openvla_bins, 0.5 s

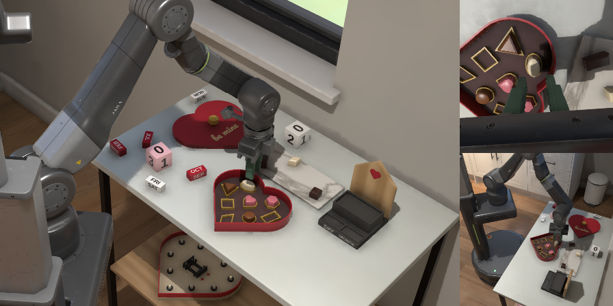R 59 43 1928, -5 76 65, 46 -56 69, 26. Base. Camera 1360, 6 -75 -65

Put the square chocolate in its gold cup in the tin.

214 135 117 127 136 136 70 128 128 128
